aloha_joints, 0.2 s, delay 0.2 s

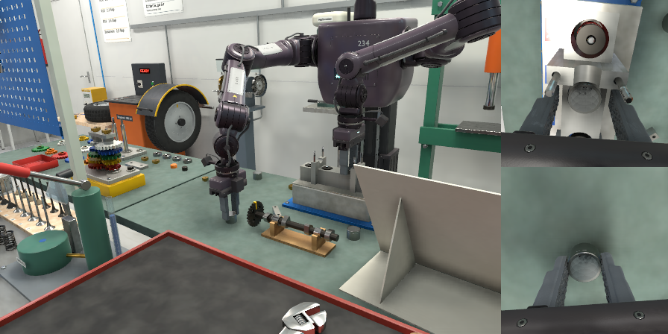R joints 90 16 -123 58 -60 16 47, 597 -164 889, 0 0 -100, -100 0 0, 33. L joints 107 30 -114 124 -69 4 92, 360 91 1000, 0 0 -100, 100 0 0, 51. Torso joints 814. Base. Camera 1321 496 1360, -74 -59 -32, -61 79 -5
[1.869, 0.518, -1.992, 2.161, -1.205, 0.065, 1.600, 0.46, 1.563, 0.275, -2.153, 1.016, -1.050, 0.284, 0.824, 0.30, 0.814, 0.000, 0.000, 0.000]

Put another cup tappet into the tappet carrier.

[1.907, 0.478, -1.968, 2.054, -1.224, 0.152, 1.543, 0.46, 1.654, 0.354, -2.082, 1.259, -1.125, 0.212, 0.938, 0.00, 0.815, 0.000, 0.000, 0.000]
